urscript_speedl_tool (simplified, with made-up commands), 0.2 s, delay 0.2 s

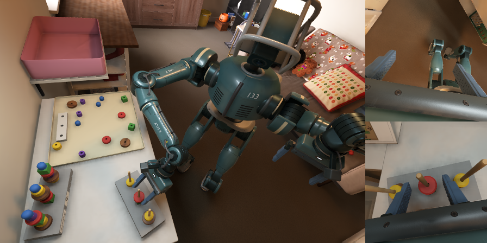R -35 676 214, -52 77 -38, -59 0 81, 60. L 437 458 245, 0 100 0, -81 0 58, 110. Base. Camera 778, 13 76 64, 98 -17 0

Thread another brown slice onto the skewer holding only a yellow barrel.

right: speedl(in_tool([0.072, 0.132, -0.119, -0.06, 0.01, 0.08]), a=5)
right: rq_move(116)
left: speedl(in_tool([0.000, 0.000, 0.000, 0.00, 0.00, 0.00]), a=5)
left: rq_move(0)
set_base([0.000, 0.000, 0.00])
